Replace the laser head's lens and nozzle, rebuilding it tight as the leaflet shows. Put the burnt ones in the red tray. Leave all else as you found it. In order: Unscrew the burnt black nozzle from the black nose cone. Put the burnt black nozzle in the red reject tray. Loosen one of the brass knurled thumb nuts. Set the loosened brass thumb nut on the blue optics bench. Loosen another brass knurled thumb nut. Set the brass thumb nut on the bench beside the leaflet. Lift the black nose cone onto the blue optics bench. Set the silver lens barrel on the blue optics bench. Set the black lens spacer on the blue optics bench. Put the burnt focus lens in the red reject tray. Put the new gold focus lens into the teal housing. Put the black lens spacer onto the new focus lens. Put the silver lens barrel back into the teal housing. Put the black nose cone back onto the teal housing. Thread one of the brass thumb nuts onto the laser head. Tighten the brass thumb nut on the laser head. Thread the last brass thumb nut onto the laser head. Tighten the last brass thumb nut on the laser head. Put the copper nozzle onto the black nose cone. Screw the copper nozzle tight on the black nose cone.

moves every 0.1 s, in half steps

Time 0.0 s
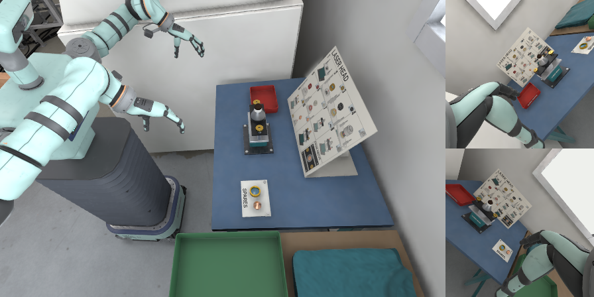C554 R448613349500600500600500493080t513490603i518589604m503590605e391576283 L454623447500600500400500506081t513510603i518411604m503410605e396602510

R498498500 L498496500
B503498497
B512493487
B523486475
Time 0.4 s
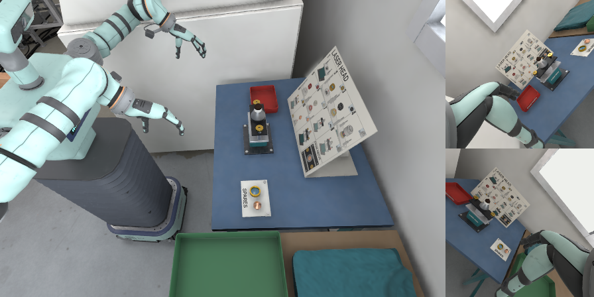C554 R448612345500600499600499491080t513490603i518589604m503590605e392576281 L458622442500600499400500509081t513510603i518411604m503410605e400602508

B534479465
R510504485 B542474456
B548470449
B551467446
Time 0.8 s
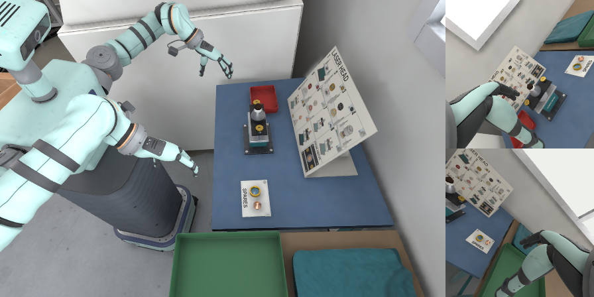C554 R461613313499600500597501477080t513490603i518589604m503590605e393576261 L483623409499600500403499523081t513510603i518411604m503410605e432602485

B551467445
B549469448
B544472454
B536477462
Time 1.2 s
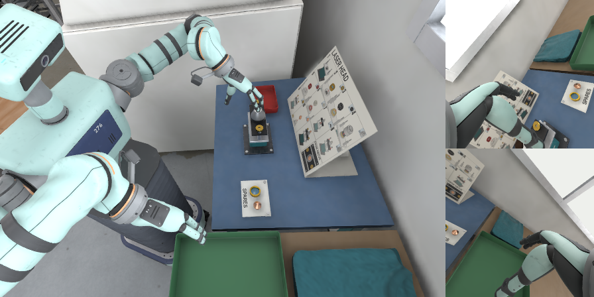C554 R466613279500600500593500463080t513490603i518589604m503590605e391576237 L503623370500600500407499537081t513510603i518411604m503410605e464602453

B526484472
B515491484
hold
hold
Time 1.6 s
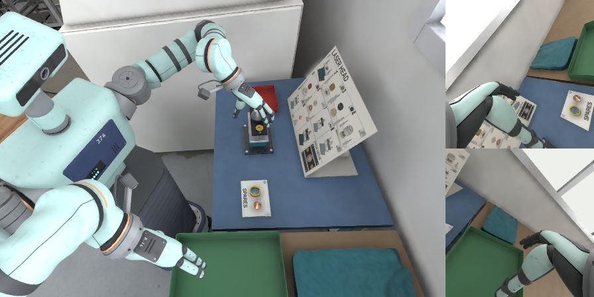C554 R466613270500600500591500459080t513490603i518589604m503590605e390576229 L506622360500600500409500541081t513510603i518411604m503410605e474602441

hold
hold
hold
hold
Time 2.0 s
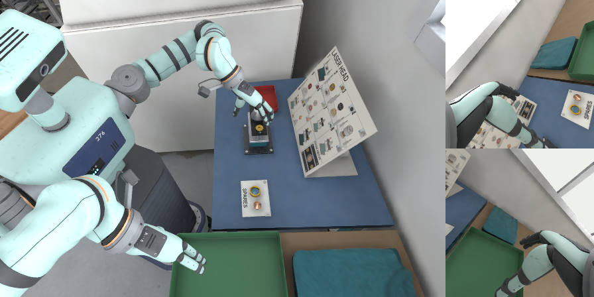C554 R466613271500600500591500459080t513490603i518589604m503590605e390576229 L507623360500600500409500541081t513510603i518411604m503410605e474602440

hold
hold
L494496503
hold
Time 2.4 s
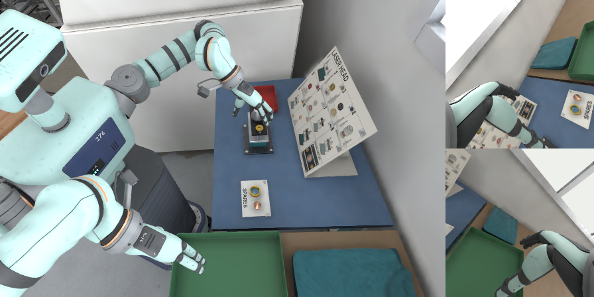C554 R466613271500600500591500459080t513490603i518589604m503590605e390576229 L506622360500600500409500541081t513510603i518411604m503410605e474602440

E507500
E529500
E559500
E583500
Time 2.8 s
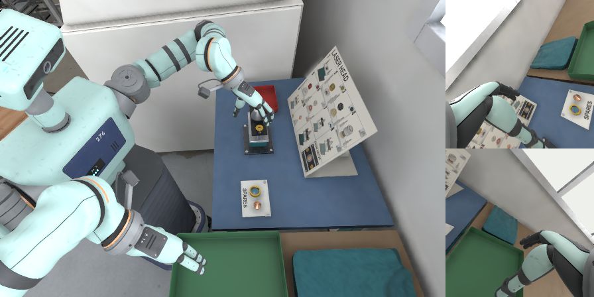C554 R466613271500600500591500459080t513490603i518589604m503590605e390576229 L507623360500600500409500541081t513510603i518411604m503410605e474602440

E588500
E570500
hold
hold
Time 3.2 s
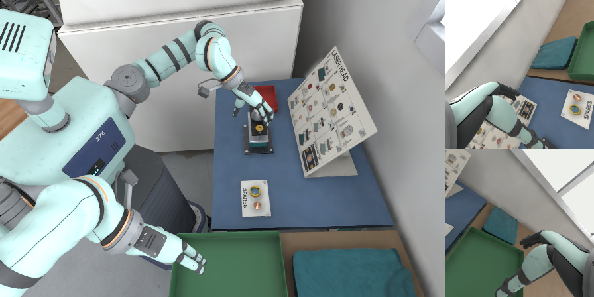C554 R466613271500600500591500459080t513490603i518589604m503590605e390576229 L506623360500600500409500541081t513510603i518411604m503410605e474602440

hold
hold
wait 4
Li499500500m500510501
Li497500500m500537490
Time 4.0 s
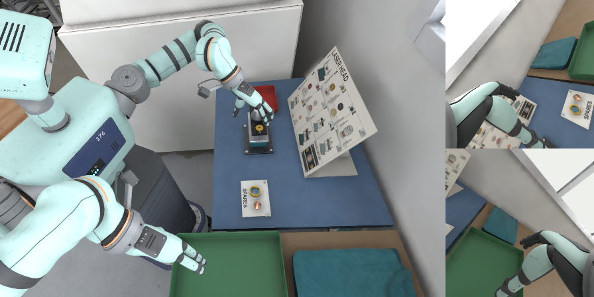C554 R466613271500600500591500459080t513490603i518589604m503590605e390576229 L506623360500600500409500541081t513510603i518411604m503413606e474602440

Li496500500m501549470
Li496500500m502537462
Lm501517471
hold
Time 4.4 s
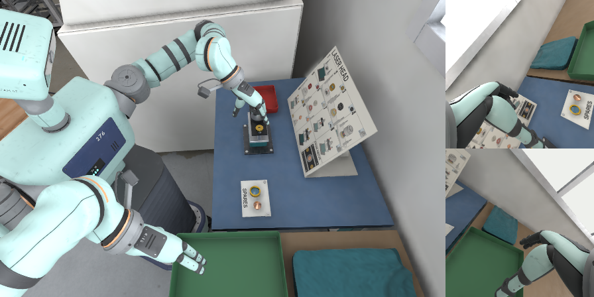C554 R466613271500600500591500459080t513490603i518589604m503590605e390576229 L506623360500600500409500541061t513510603i513412604m505462570e474602440

Lm500502494
Lm500500496
hold
L502496499496498499500
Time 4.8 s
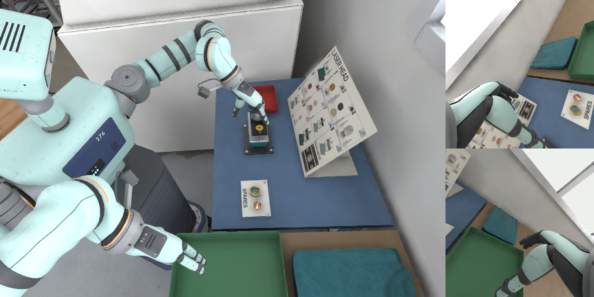C554 R466613271500600500591500459080t513490603i518589604m503590605e390576229 L506623360500600500409500541060t513511603i513412604m505463563e474602440

L509498496490492499500e500502500
L519500492484486500500e497498503
L530498489475482500500e495494505
L542496490469478498500e491494512
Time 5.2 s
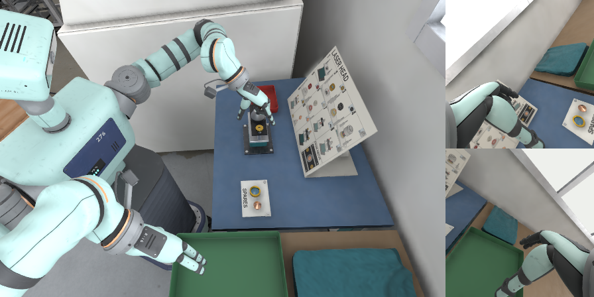C554 R466613271500600500591500459080t513490603i518589604m503590605e390576229 L511623358500599488405504532060t513511603i513412604m505463563e473601441

L552496491462476496500e488494513
L562492493456474493500e485492519
L570488500453476490500e482490520
L574482509450478487500e479492524
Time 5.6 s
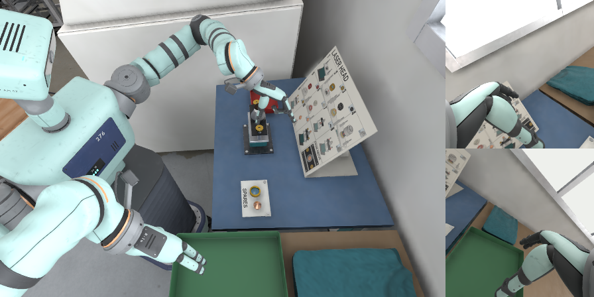C554 R466613271500600500591500459080t513490603i518589604m503590605e390576229 L525622356509591459402515511060t513511603i513412604m505463563e470599445

L574476517449484482500e477490525
L569474528449490481500e478490521
L560472539450496479500e475492524
L546476547456504480500e473492524
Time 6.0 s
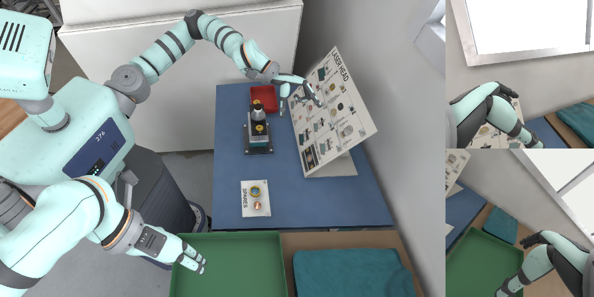C554 R466613271500600500591500459080t513490603i518589604m503590605e390576229 L541616361524567430404528495060t513511603i513412604m505463563e465597450

L528484553461514484500e471488523
L510492558466522487500e471494523
L490502561472526495500e472494522
L473514565481530503500e472492520
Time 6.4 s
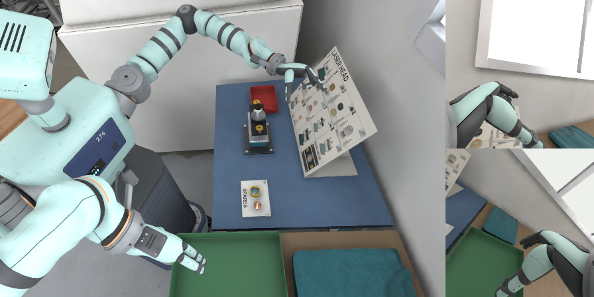C554 R466613271500600500591500459080t513490603i518589604m503590605e390576229 L544614372517546413406535500060t513511603i513412604m505463563e458594456

L460522566485532509500
L449530567492534516500
L443534568494532521500
L441534567497528526500
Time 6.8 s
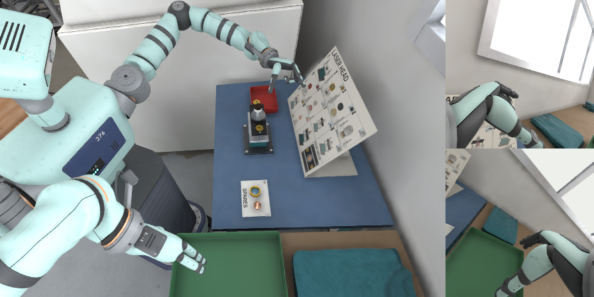C554 R466613271500600500591500459080t513490603i518589604m503590605e390576229 L533621387491539408406526520060t513511603i513412604m505463563e451593460

L442532563499526527500
L446528556499522527500
L452520547500518525500
L461514537501514521500
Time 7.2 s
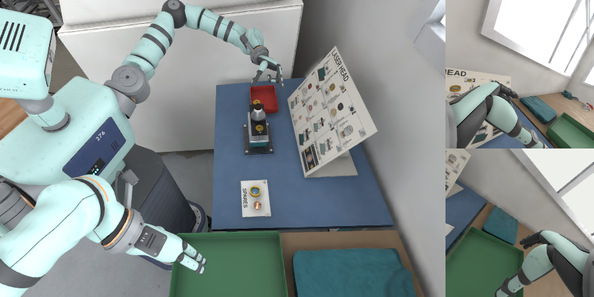C554 R466613271500600500591500459080t513490603i518589604m503590605e390576229 L521627400469534411407507535060t513511603i513412604m505463563e446592463

L473508526500510515500
L484502514500506508500
L493498504501502504500
hold
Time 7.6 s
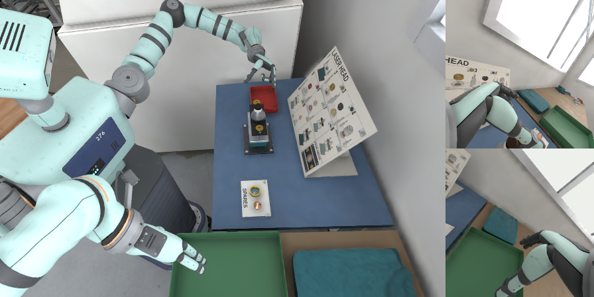C554 R466613271500600500591500459080t513490603i518589604m503590605e390576229 L518629405463531413408500539060t513511603i513412604m505463563e445591463

L497496497
hold
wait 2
L496494499
L495492497
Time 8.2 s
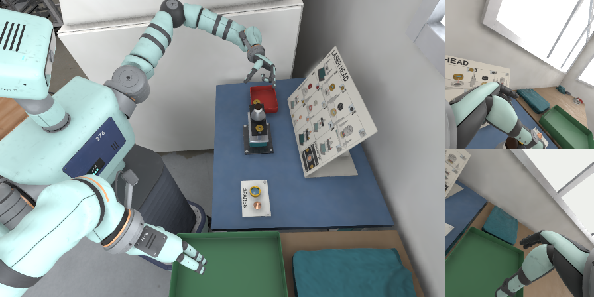C554 R466613271500600500591500459080t513490603i518589604m503590605e390576229 L517629404463532413408500539060t513511603i513412604m505463563e445591463

hold
L496496499
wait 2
L497502497t500496501i500504501
L497508497t500490501i500510501
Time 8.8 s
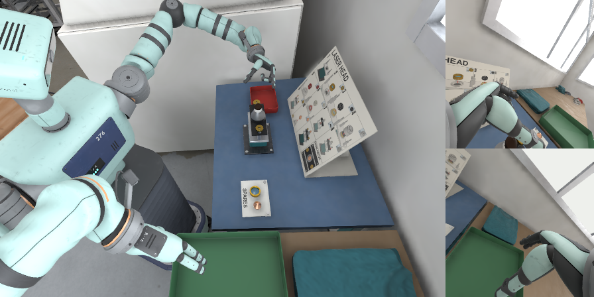C554 R466613271500600500591500459080t513490603i518589604m503590605e390576229 L517629404463532413408500539059t513510604i513414605m505463563e445591463

L495518495t500488501i500512501
L494526492t500487500i500509499
L494534490t500489500i500508499
L494542490t500486500i500511500m500500498
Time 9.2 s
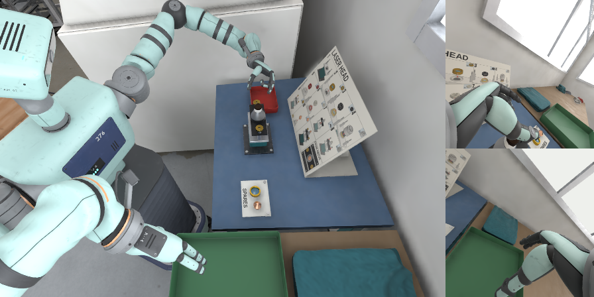C554 R466613271500600500591500459080t513490603i518589604m503590605e390576229 L517635403463531413408500539037t513495604i513428605m505463563e447593463

L494544492t500498500i500502500m500500499
L494544492t500491499i500510499
L494540492t500502500i500498500
L495534497
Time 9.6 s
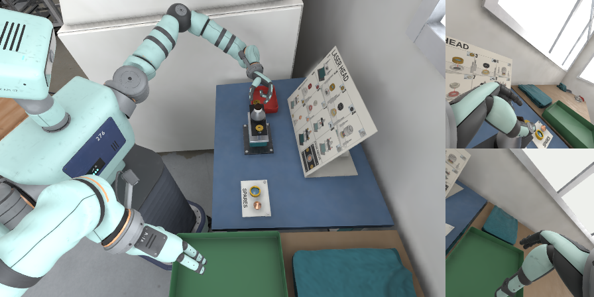C554 R466613271500600500591500459080t513490603i518589604m503590605e390576229 L516646401463531413408500539024t513486604i513436605m505463562e450596462

L497526497
L496520499
L498510499
L498504499
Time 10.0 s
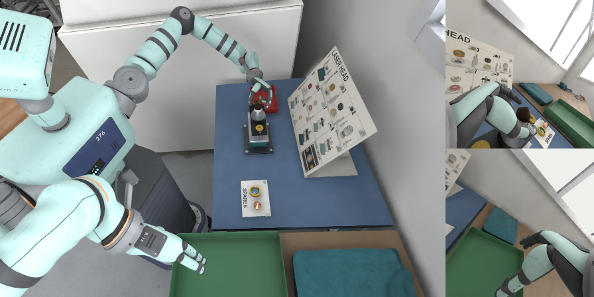C554 R466613271500600500591500459080t513490603i518589604m503590605e390576229 L516651401463531413408500539030t513490605i513431606m505463562e452598461

L496500499501500498500
L496498499
hold
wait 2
L498498499500498500500t500495500i500505500
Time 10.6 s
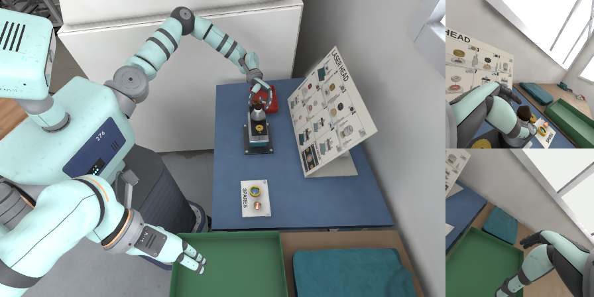C554 R466613271500600500591500459080t513490603i518589604m503590605e390576229 L516651401463532413408500539030t513490605i513431606m505463562e452598461

hold
L496498499t500495500i500505500
L496498499500498500500t500496500i500506500
Lt500496500
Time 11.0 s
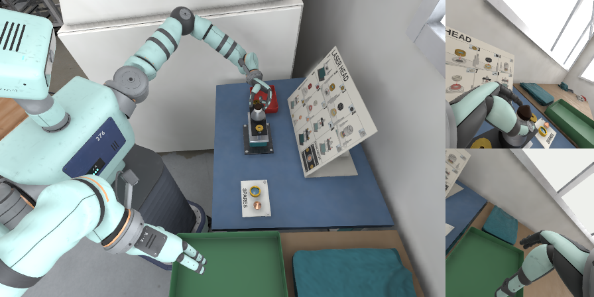C554 R466613271500600500591500459080t513490603i518589604m503590605e390576229 L516652401464532412407500538022t513485605i513437606m505463562e452598461

Lt500496500i500506500
Lt500495500i500506500
L498496499500498500500t500495500i500506500
Lt500495500i500501500
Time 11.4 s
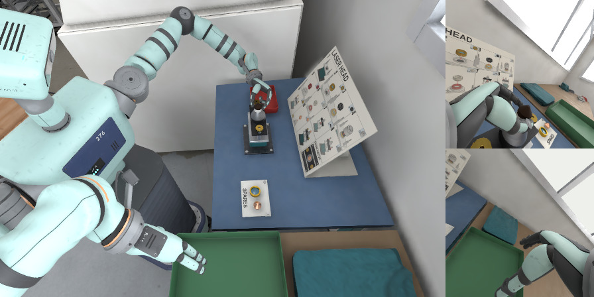C554 R466613271500600500591500459080t513490603i518589604m503590605e390576229 L516652401465532412407500537015t513480605i513442606m505463562e452598461

Lt500493498i501509497
L496496499500498500500t502477492i504524490m500500498
L496496499t504464483i507537481m500500497
Lt505461480i506539477
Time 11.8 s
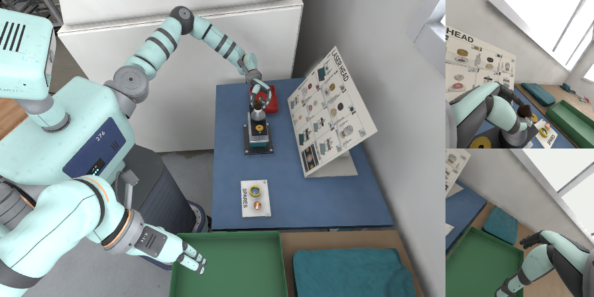C554 R466613271500600500591500459080t513490603i518589604m503590605e390576229 L516652401466531412407500536012t513478604i516444605m505463560e451597461

Lm501500497
L498496501500498500500
Lm500500497
L498496501500498500500
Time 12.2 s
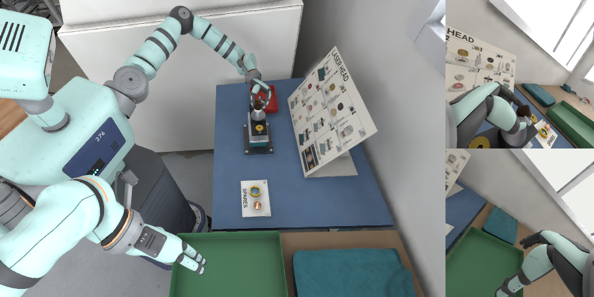C554 R466613271500600500591500459080t513490603i518589604m503590605e390576229 L516652401466531411406500535011t513477604i513444605m506463557e451597461

hold
L498496501500492500500m500500498
L495496503498482499500
L495496503501474498500
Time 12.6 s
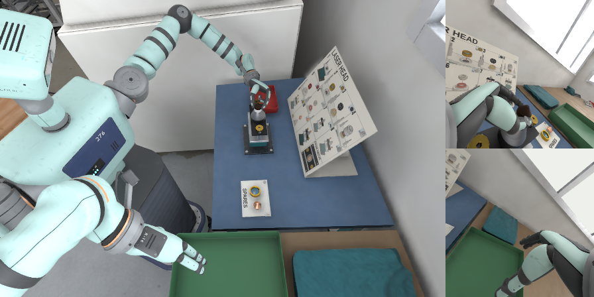C554 R466613271500600500591500459080t513490603i518589604m503590605e390576229 L516652401472531409404500529011t512477604i513444605m505463555e449596462

L495496503501470498500m500499498
L493496504500466500500
L493496504500462500500
L493496504500462500500
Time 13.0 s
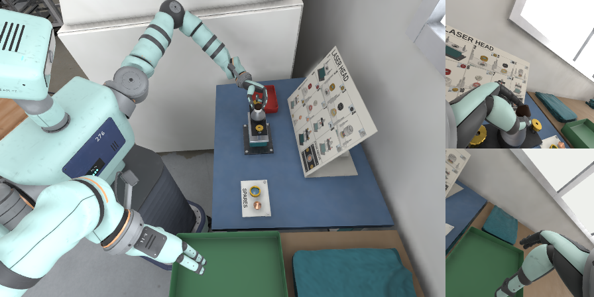C554 R466613271500600500591500459080t513490603i518589604m503590605e390576229 L515652401495531405400500505011t512476604i513444605m505462553e443592464

L493496502500462500500
L493496502500462500500
L493496502500464500500
L493496502500468500500
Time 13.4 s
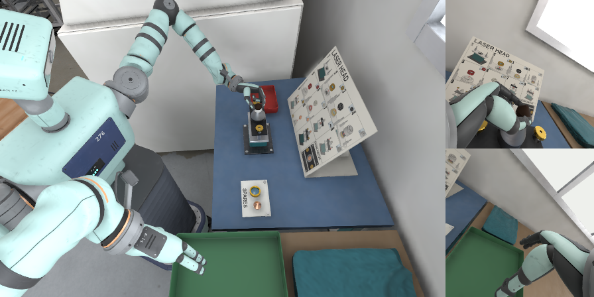C554 R466613271500600500591500459080t513490603i518589604m503590605e390576229 L515652401521531407402500478011t512476604i513444605m505462553e439590465

L493496502500474500500
L495496503500486500500
hold
hold
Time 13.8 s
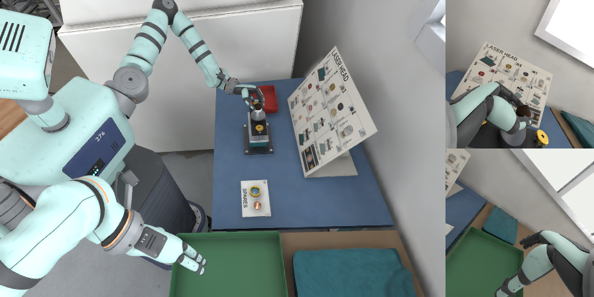C554 R466613271500600500591500459080t513490603i518589604m503590605e390576229 L515652401532531410406500467011t512477604i513444605m505462553e438589465

L497496505501500498500t505471487i505531485
Lt501490497i501512497
Lt500501500i500499500
L495494503i500499500
L495488503t500501500i500498500
L498482501t500501500i500499500
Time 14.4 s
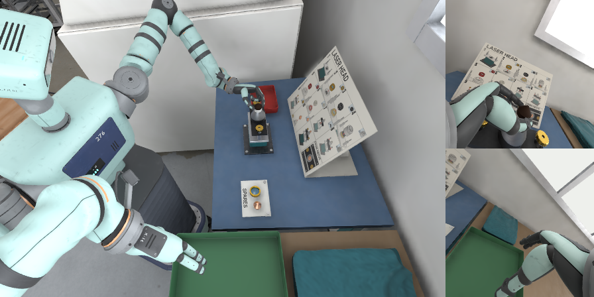C554 R466613271500600500591500459080t513490603i518589604m503590605e390576229 L515651401532531411406500466015t512479604i513441606m505462553e438589465

L498474499500500500500t500506500i500496500m500500501
L499468498t500511500i500490500m500501505e482496506
L497478497t500512500i500489499m500502506
Li500493499m500501506
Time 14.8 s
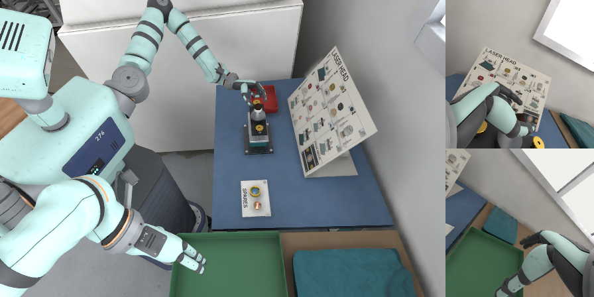C554 R466613271500600500591500459080t513490603i518589604m503590605e390576229 L515646401532531411406500466028t512488604i513432606m505463557e434588466

Lm500500505
hold
L498496499
Lt501502501i500497501m500500505
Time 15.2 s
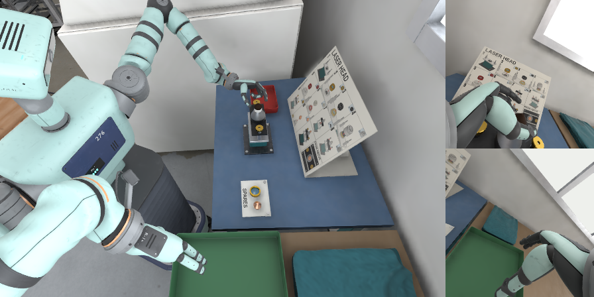C554 R466613271500600500591500459080t513490603i518589604m503590605e390576229 L515646401532531410406500466033t512492604i513429605m505463562e434588466

Lt500507501i502491501m499496520
Lt500513500i504486500m498476537
Lt500515498i505486498m498456536
Lm499453522
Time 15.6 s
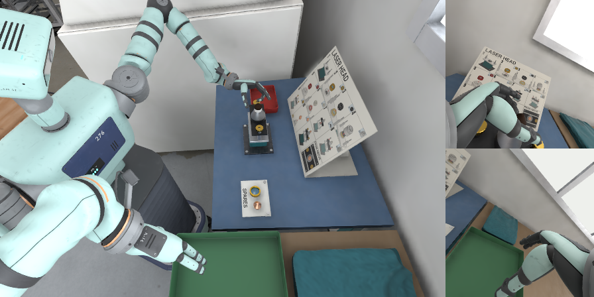C554 R466613271500600500591500459080t513490603i518589604m503590605e390576229 L515646401532531410406500466062t512504605i516416605m503443599e434588466

Lm500470506
Li500498500m500485501
Lm500494500
Lt500501500
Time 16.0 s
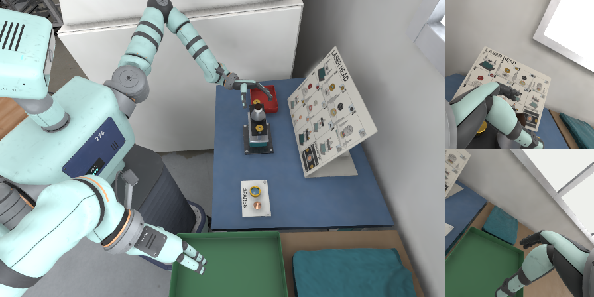C554 R466613271500600500591500459080t513490603i518589604m503590605e390576229 L515646401532531410406500466081t512510603i518410604m503411606e434588466

hold
L498496499500504500500t500490501i500504501m500504499
L500494500498516499500t500484501i500510501m500510499
L502494501499532498500t500485501i500512501m500512500
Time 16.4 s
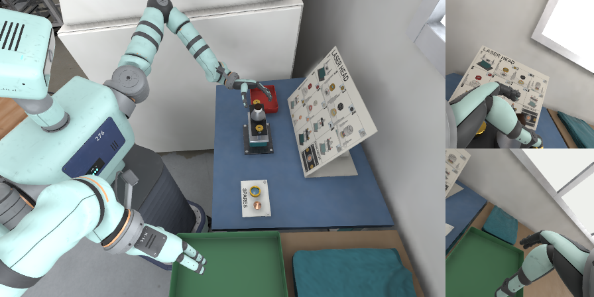C554 R466613271500600500591500459080t513490603i518589604m503590605e390576229 L515646401527531409404500472074t513502604i518416605m503415605e434588466

L506496502501544498500t500488500i500512500m500513500
L508498502502550501500t500488500i500511500m500513500
L507498498502560501500t500494500i500511500m500512500
L507496496504578499500t500494500i500504500m500505500
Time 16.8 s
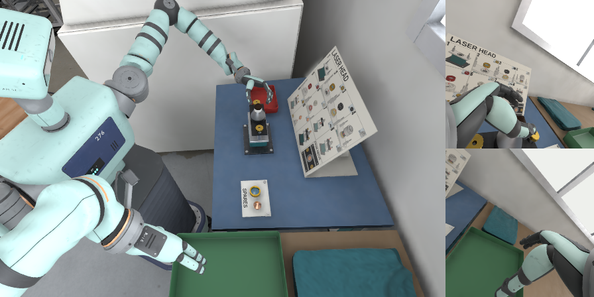C554 R466613271500600500591500459080t513490603i518589604m503590605e390576229 L516646401491531405400501509044t512488605i518431606m503431605e442591464

L505498495514588495500t500497500i500505500m500505500
L504496493533586486500t501495500i500504500m500502500
L503490488549580470500t500501500i500501500m500501500e561530464
L499486487554572452500t500495499i500504499m500502500
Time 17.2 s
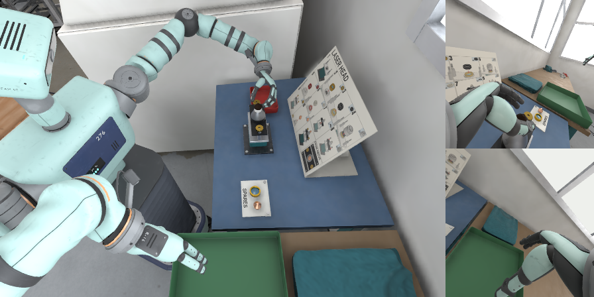C554 R467613272500600500591500459080t513490603i518589604m503590605e390576229 L516646401443553437426500567036t513484605i518436606m503435605e457599458

L493486488549566438500t500501500i500501500m500501500
L491484487544566429500
L490486489534566426500
L489490493524568426500
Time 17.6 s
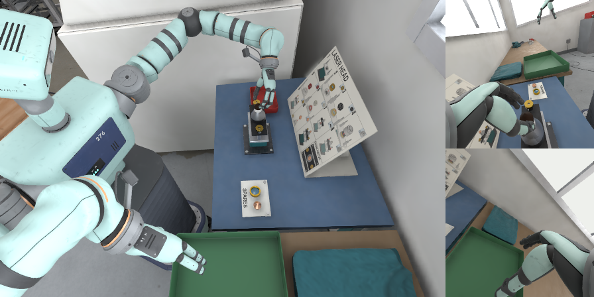C554 R466613271500600500591500459080t513490603i518589604m503590605e390576229 L516645400463592486468501595036t513485605i517437606m503436605e460596455

L489494495513574433500
L490494497503584451500
L492496498497594470500
L496496499495598486500
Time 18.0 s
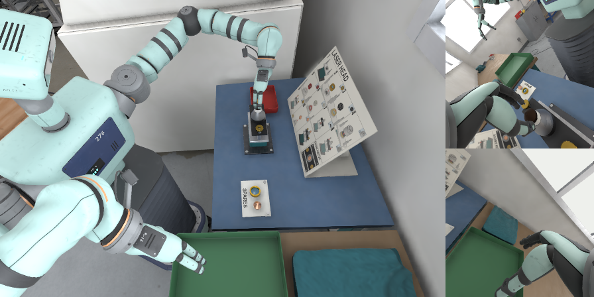C554 R466613271500600500591500459080t513490603i518589604m503590605e390576229 L515645400499600501531500595036t513485605i517436606m503436605e461596453

L499498498499600498500
L497498497502602501500e562502429
L495496497501604502500
L495494497501602502500
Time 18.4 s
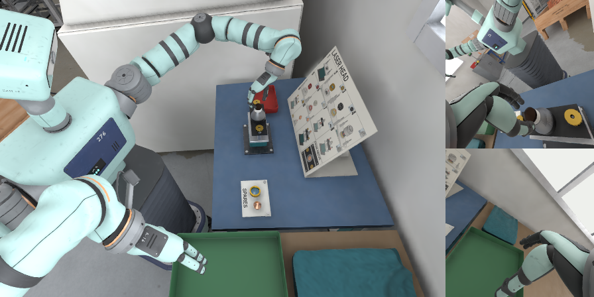C554 R466613271500600500591500459080t513490603i518589604m503590605e390576229 L516646400501600500589500546036t513485605i517436606m503436605e473597441

L495494497502602501500e535466431
L497496497502602501500
L496496499502602501500
L496496499502602501500
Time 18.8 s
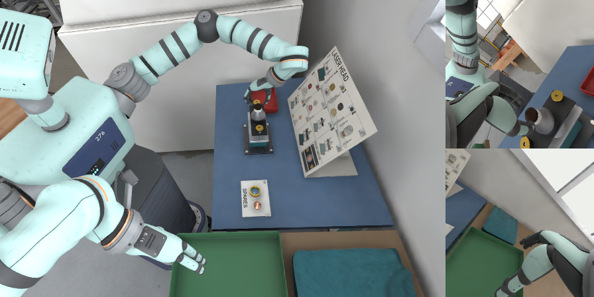C554 R466613271500600500591500459080t513490603i518589604m503590605e390576229 L516645400500600499596500471036t513485605i517436606m503436605e477589429

L496496499502604501500
L496496499502604501500
L496498499502600501500
L498506501501596498500
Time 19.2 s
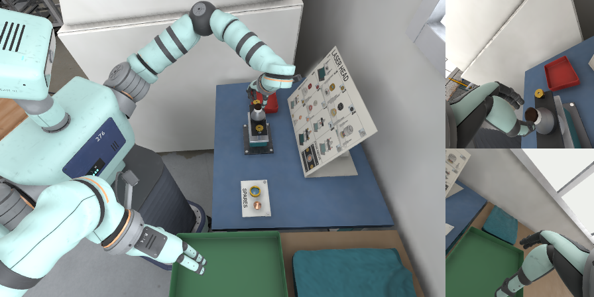C554 R466613271500600500591500459080t513490603i518589604m503590605e390576229 L516645400500600500547500412036t513485605i517436606m503436605e475581427

L498512501500588500500
L498516501500572500500
L498516499500552500500
L496512499500532500500
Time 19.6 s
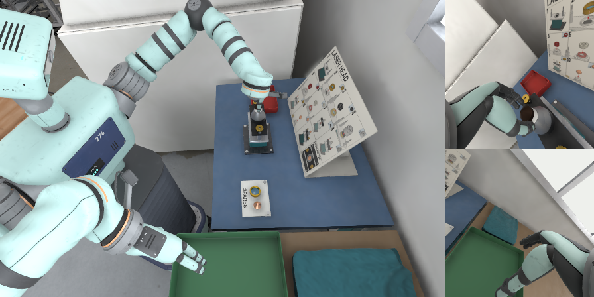C554 R466613271500600500591500459080t513490603i518589604m503590605e390576229 L516649400500600500493500400036t513485605i517436606m503436605e472581432

L496508499500518500500
L498502499
hold
hold
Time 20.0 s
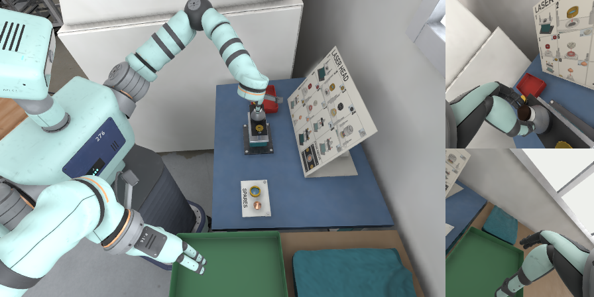C554 R466613271500600500591500459080t513490603i518589604m503590605e390576229 L516651400500600501485500401036t513485605i517436606m503436605e472581433

L498498501t500499500i500502500m500501500
Lt500495500i500506500m500505500
hold
Lt500495500i500506500m500505500
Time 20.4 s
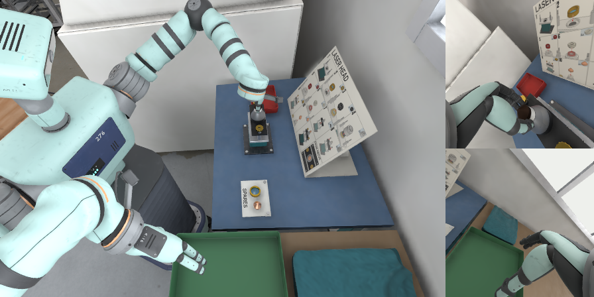C554 R466613271500600500591500459080t513490603i518589604m503590605e390576229 L516651400500600500485500401027t513481605i517442606m503441605e472581433

L496496499498498499500t500495500i500506500m500505500
Lt500496500i500501500m500505500
L498496501500498500500t499500500m500505500
L498496499500496500500t500495499i500507499m500501500
